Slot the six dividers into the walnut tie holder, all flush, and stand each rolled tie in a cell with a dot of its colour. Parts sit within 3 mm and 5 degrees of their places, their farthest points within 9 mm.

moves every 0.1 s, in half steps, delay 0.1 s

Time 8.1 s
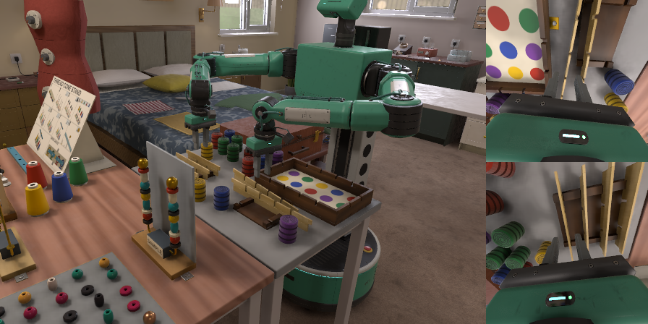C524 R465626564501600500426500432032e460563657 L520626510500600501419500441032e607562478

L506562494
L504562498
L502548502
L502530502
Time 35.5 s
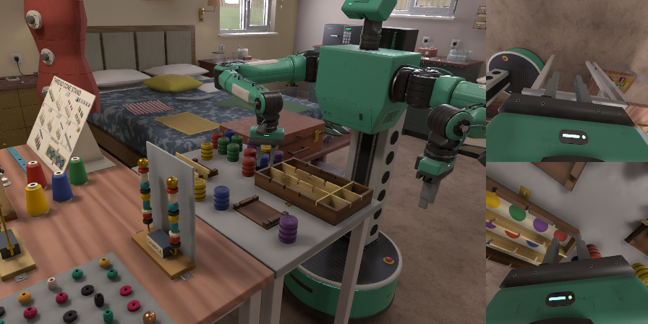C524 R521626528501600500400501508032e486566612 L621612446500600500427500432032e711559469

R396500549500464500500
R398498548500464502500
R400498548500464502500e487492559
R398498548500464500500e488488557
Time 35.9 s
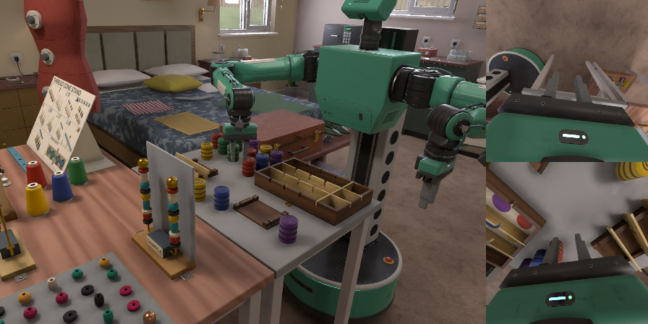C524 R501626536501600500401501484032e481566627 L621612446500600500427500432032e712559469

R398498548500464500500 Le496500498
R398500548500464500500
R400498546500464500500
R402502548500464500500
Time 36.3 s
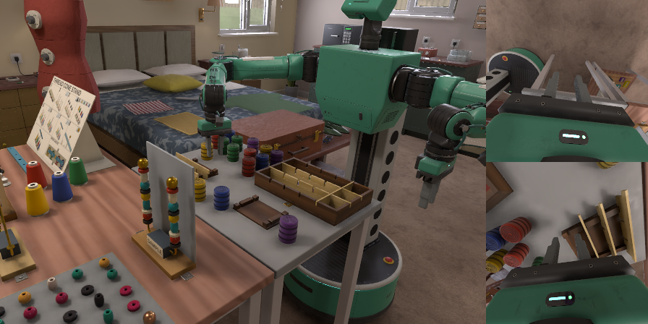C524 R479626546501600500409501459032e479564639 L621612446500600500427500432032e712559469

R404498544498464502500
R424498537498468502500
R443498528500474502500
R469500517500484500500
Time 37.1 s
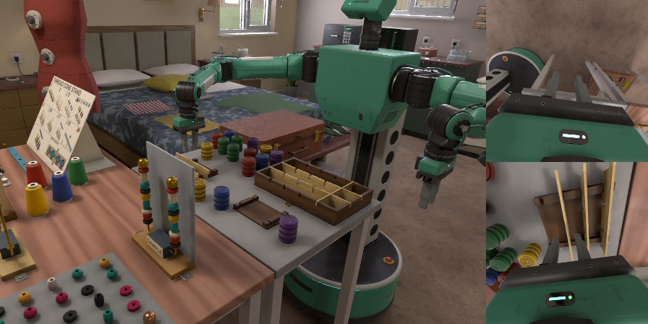C524 R456627556502600500427501432032e479565646 L621612446500600500427500432032e712559469

hold
R502498500
hold
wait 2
R500522502500500502500
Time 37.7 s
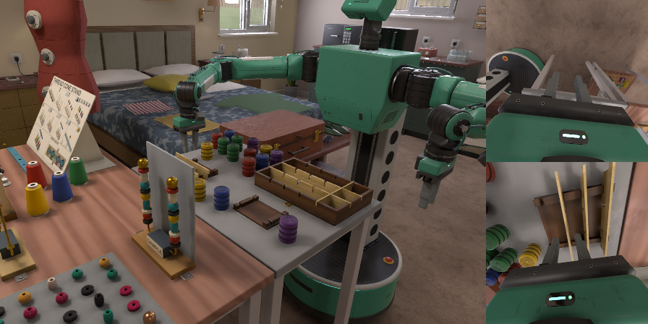C524 R456626556502600500426501432032e479565646 L621612446500600500427500432032e712559469

R500546500
R502560500e501522486
R502560502
R500546504
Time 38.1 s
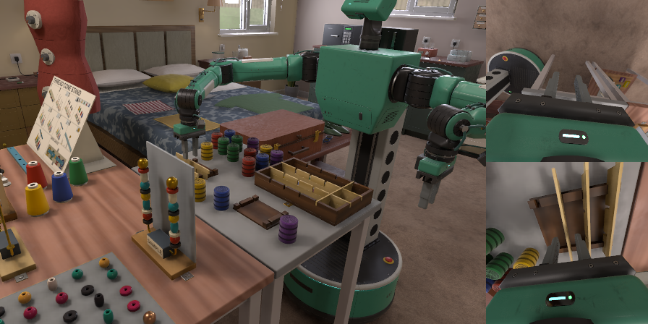C524 R456633556501600500427501432032e479568645 L621612446500600500427500432032e712559469

R500530504
R500512502
hold
hold
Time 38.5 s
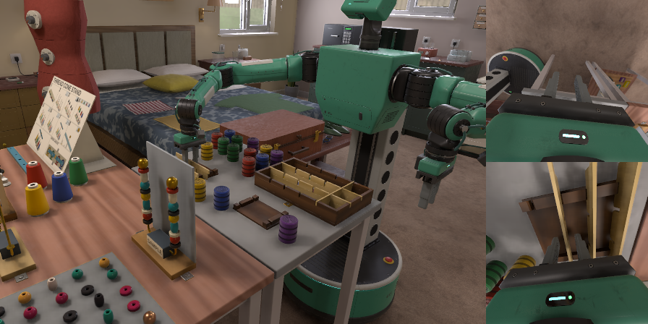C524 R456642556501600500426501432032e479571645 L621612446500600500427500432032e712559469

R502498502500500500468
hold
hold
hold
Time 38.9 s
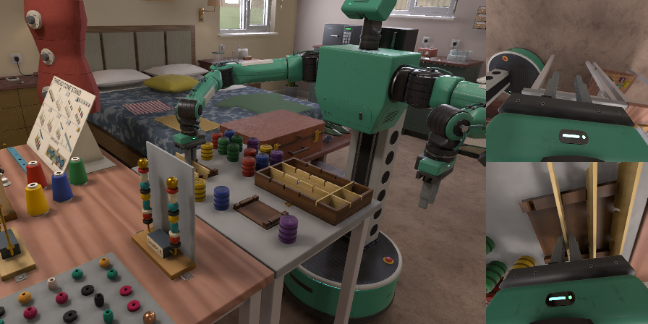C524 R456642556501600500426501432004e479571645 L621612446500600500427500432032e712559469

R500494502
R500472502
R500442502500502500500
R504414502500510500500
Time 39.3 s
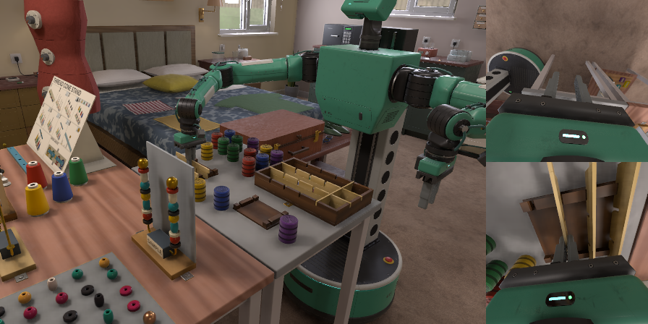C524 R456640556501600500426501432004e479570645 L621612446500600500427500432032e712559469

R516404497498518500500e496458500
R547428484498526500500 Le496500496
R581462472498534500500
R601486466498536500500
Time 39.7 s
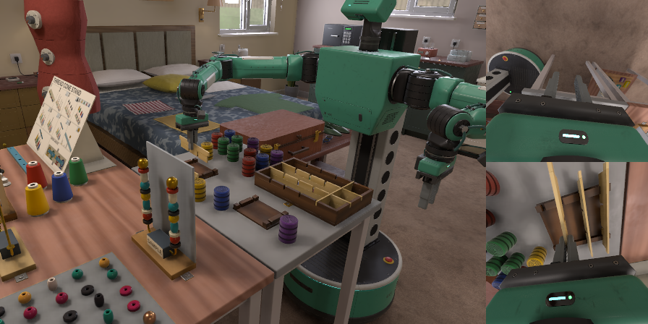C524 R460623554500600499419500442004e479562646 L621612446500600500427500432032e712560469

R605498465498538498500
R607500463498538498500
R603498464498538498500
R605498463496538500500
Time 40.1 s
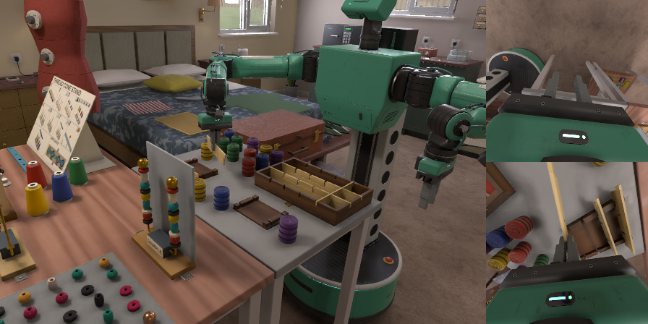C524 R479621547500600498407499463004e479563641 L621612446500600500427500432032e712559469

R605498465496538500500
R605498465498538500500e510502444
R605498463498538498500e513502435
R603498464496538498500e515500435
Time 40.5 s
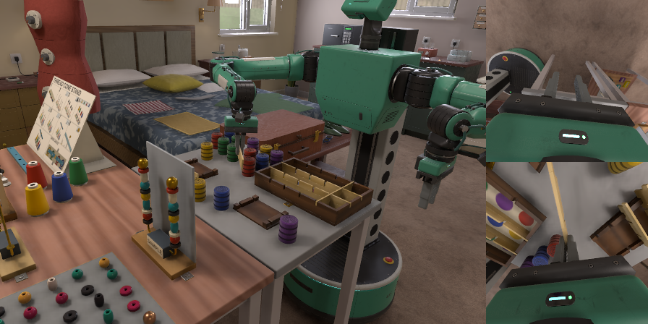C524 R504621539499600496400498493004e481564630 L621612446500600500427500432032e712559469

R603498466496538500500e519502431
R605498465498538500500
R605496465498538500500
R605498463496538500500
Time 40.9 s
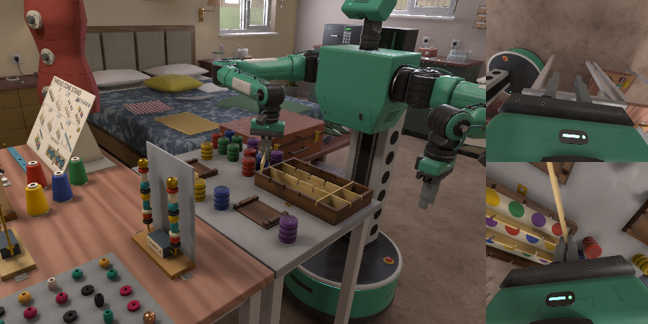C524 R523621532497600495402498517004e485564616 L621612446500600500427500432032e711559469

R603498464496538500500
R603500466496538498500
R603502466496538498500e549506420
R599510468496538500500e553504422
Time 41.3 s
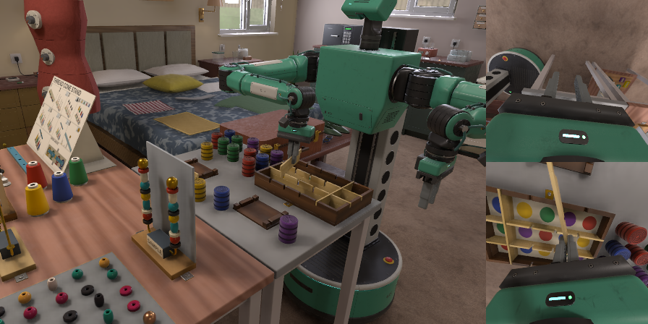C524 R548621523496600495412499547004e493566599 L621612446500600500427500432032e711559469

R593518470498538500500
R575522477498534500500
R551518482498526500500
R528510493498516500500
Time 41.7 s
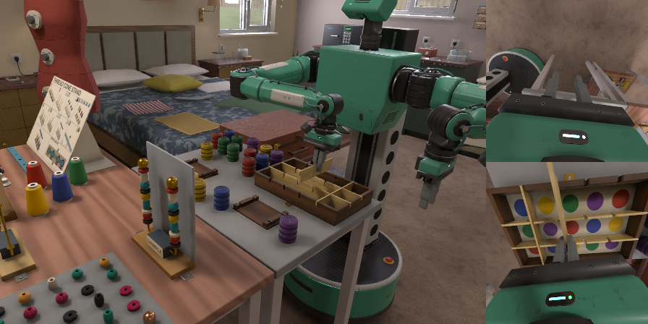C524 R566624517494600495426499567004e504568584 L621612446500600500427500432032e711559469

hold
R500498504498500498500
hold
hold
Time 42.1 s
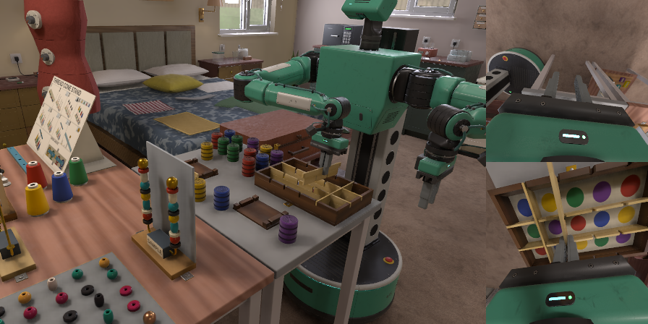C524 R571626515494600494433500574004e506569582 L621612446500600500427500432032e711559469

R498512500
R496526498
R496534500
R498530502
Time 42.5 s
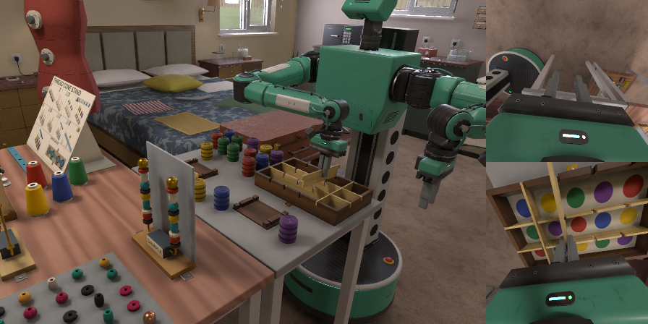C524 R571629515495600494433501574004e506571582 L621612446500600500427500432032e711559469

R504522506
R508516510
R506516508502498496500
R502518504506498492500
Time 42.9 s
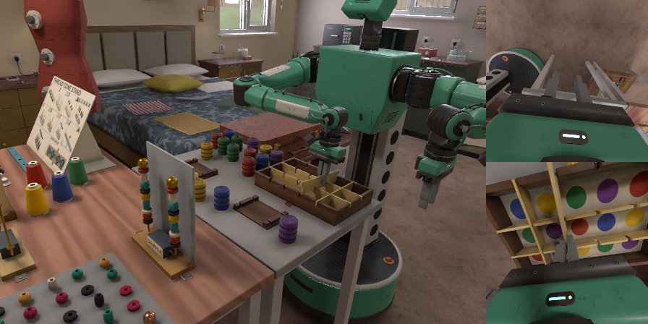C524 R571634515494600494433501574004e507574582 L621612446500600500427500432032e711559469

R500524502508500490500
R498526500508500492500
R498522500506500494500
R498516500502500498513
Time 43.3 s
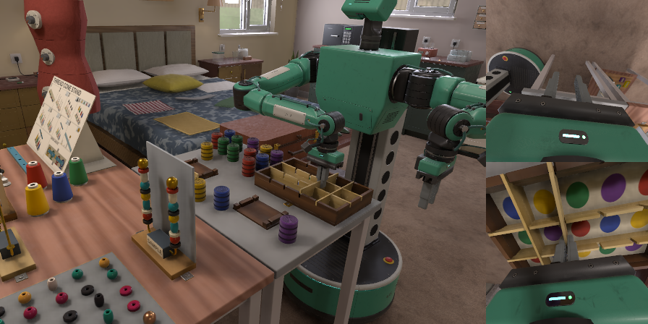C524 R571638515500600499432501573004e507578583 L621612446500600500427500432032e711559469

R498510502
hold
R500498502
R500490502
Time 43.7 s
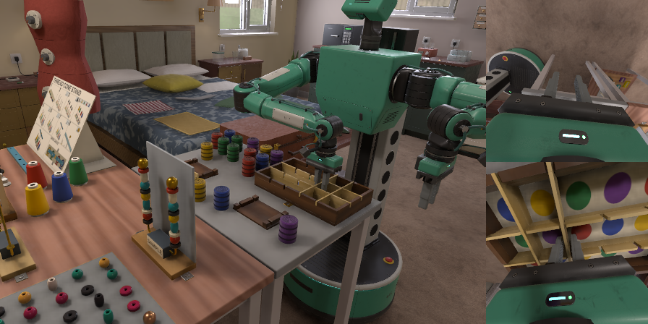C524 R570641515501600500432501573017e507580583 L621612446500600500427500432032e711559469

R496450496e498468494
R490414494
R494426496
R498466500500500500483
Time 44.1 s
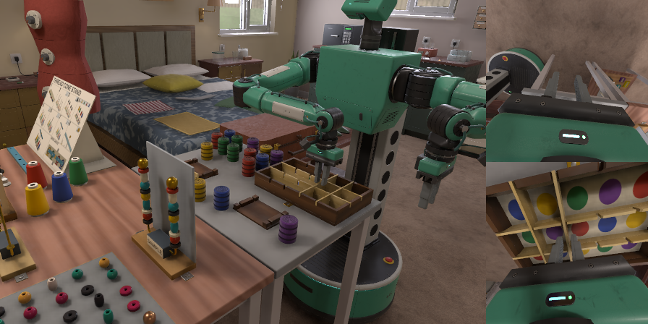C524 R570634514501600500432501573017e506574583 L621612446500600500427500432032e711559469

R500494502
R500508502
R500520504
R500526502
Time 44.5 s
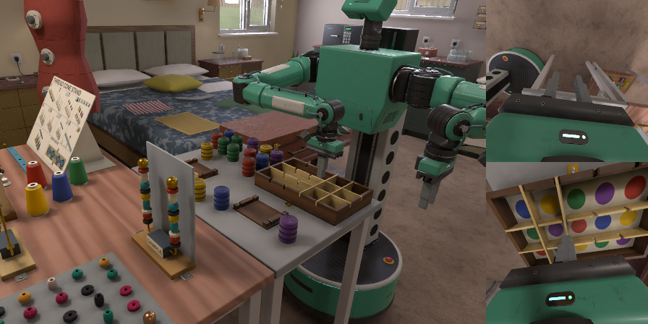C524 R569628514501600500432501573000e506572583 L621612446500600500427500432032e711559469

R500530502
R500532502
R500532502
R500530502
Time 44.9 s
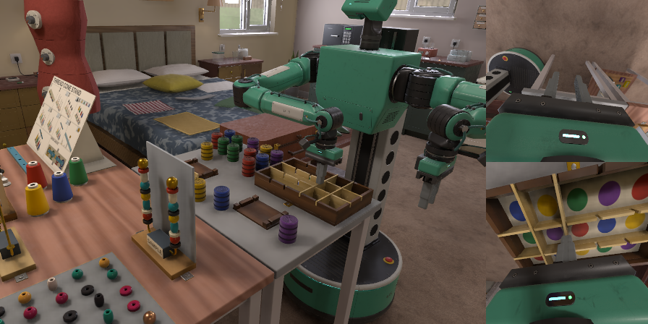C524 R569634514501600500432501573000e506576583 L621612446500600500427500432032e711559469

R500534502
hold
hold
hold
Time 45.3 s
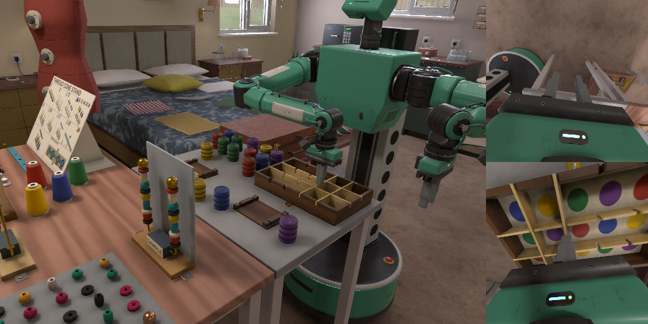C524 R569634514501600499432501574000e507576583 L621612446500600500427500432032e711559469

R498494504502498500500e498490500
R490458506502494500532
R457442514498480500500
R421452529498468500500
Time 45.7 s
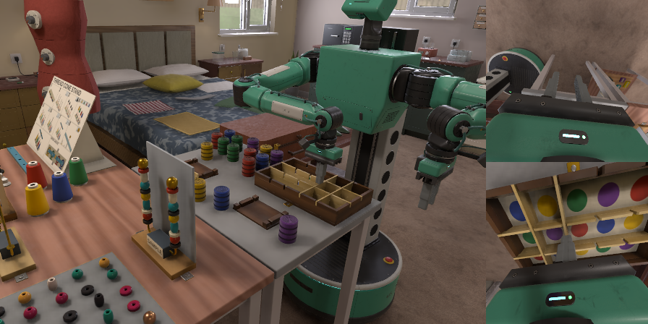C524 R568631513501600501431500572004e506574583 L621613446500600500427500432032e711559469

R397474536500462500500
R391492535500460500500
R389498533500460500500
R389500533500460500500e459488570
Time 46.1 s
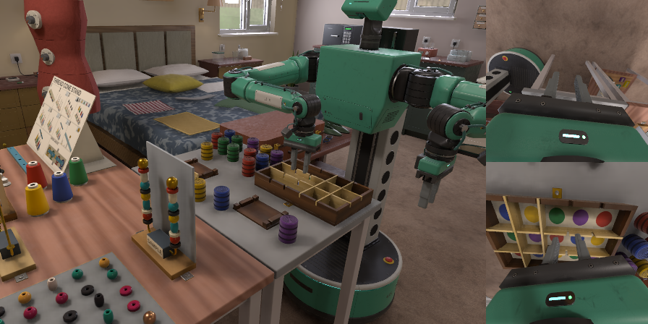C524 R549626519501600500415501552032e495570596 L621612446500600500427500432032e711559469

R389498535500460500500
R391498535500462500500
R387500535500462502500
R389500535500460502500
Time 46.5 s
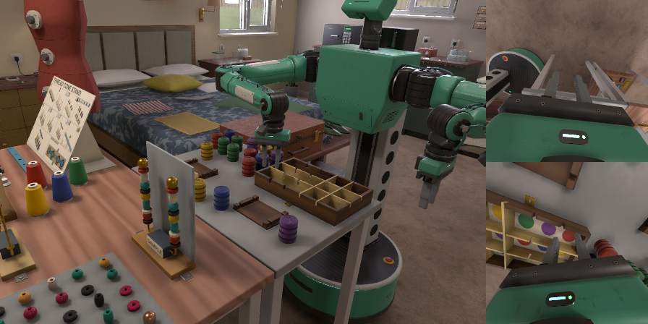C524 R525626526502600500403502526032e487568611 L621612446500600500427500432032e712559469

R391498535500460500500
R389498535500460500500e484492551
R389500535500460502500e488492543
R391500533500462502500e490490540
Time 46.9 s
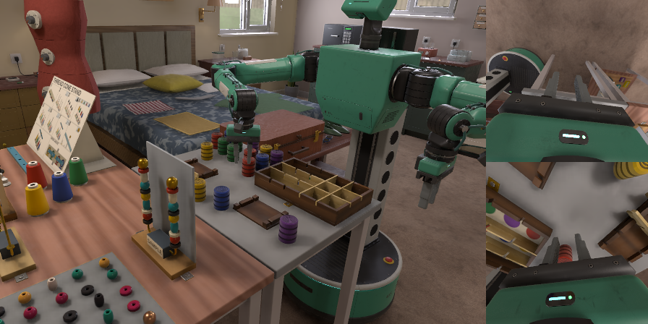C524 R501626533502600500400502497032e482567624 L621612446500600500427500432032e712559469

R391498533500462500500
R389498535500460500500
R389498535498460502500
R391500535498460502500
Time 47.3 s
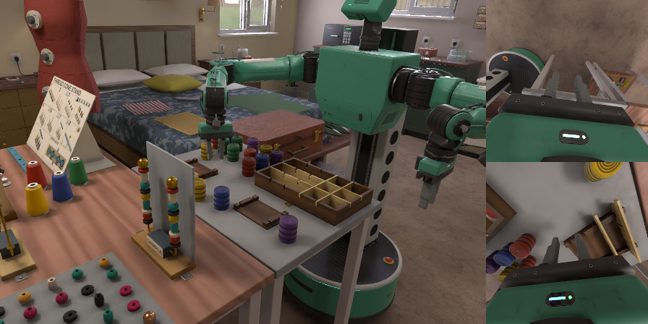C524 R478626539502600500405502469032e480565632 L621612446500600500427500432032e712560469

R393500535500460502500e498494506
R401500530500462502500
R415498526500466502500
R439500521500472500500
